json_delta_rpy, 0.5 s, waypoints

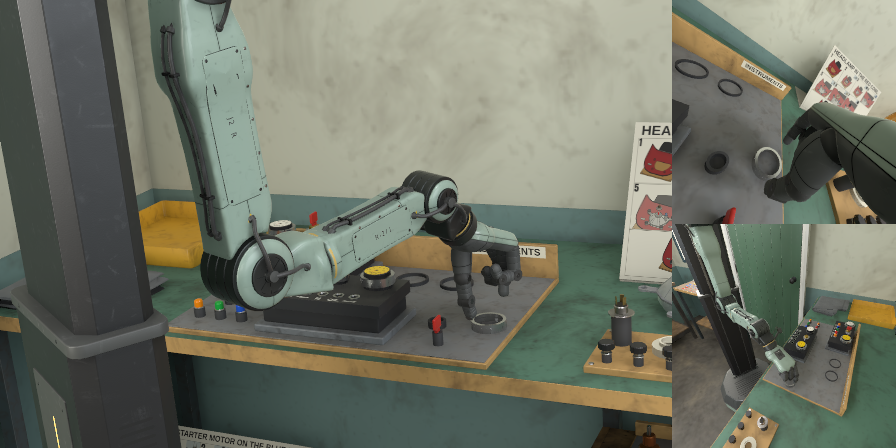R 578 116 70, 10 2 -99, 97 24 11, 45, tips 20 12 149, 20 100 150, 8 52 89, -13 48 79. Base. Camera -476 -1279 747, 47 83 -29, 85 -51 -9

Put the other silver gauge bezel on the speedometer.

{"arm": {"position": {"x": 7.0, "y": 7.0, "z": -33.7}, "rotation": {"roll": -1.5, "pitch": 5.8, "yaw": -0.1}, "grip": 0.34, "thumb": {"thumb_x": 0.0, "thumb_y": 5.0, "thumb_z": 0.0}, "index": {"index_x": 0.0, "index_y": -5.0, "index_z": 0.0}, "middle": {"middle_x": 0.0, "middle_y": 0.0, "middle_z": 0.1}, "ring": {"ring_x": 0.0, "ring_y": -0.1, "ring_z": -0.7}}}
